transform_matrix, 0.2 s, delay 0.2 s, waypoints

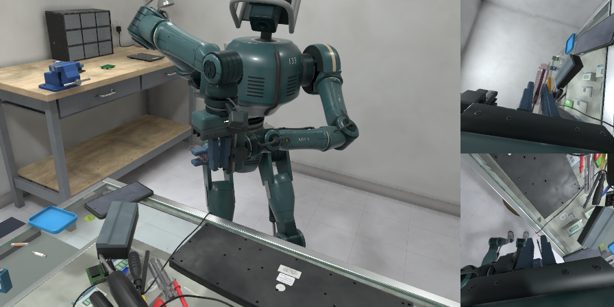R 527 -303 167, -1 0 -100, 27 -96 -1, 15. L 457 -333 151, 28 -96 0, 0 0 -100, 16. Camera 1189 -513 530, -85 30 -44, 31 95 6
right matrix: 0.963 0.268 -0.005 0.527 0.268 -0.963 0.004 -0.303 -0.004 -0.005 -1.000 0.167; gripper: 0.015
left matrix: -0.961 -0.004 0.275 0.457 -0.275 0.000 -0.961 -0.333 0.004 -1.000 -0.001 0.151; gripper: 0.016

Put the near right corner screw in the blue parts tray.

right matrix: 0.963 0.268 -0.006 0.527 0.268 -0.963 0.003 -0.303 -0.005 -0.004 -1.000 0.160
left matrix: -0.961 -0.008 0.275 0.456 -0.275 -0.009 -0.961 -0.334 0.011 -1.000 0.006 0.151; gripper: 0.000
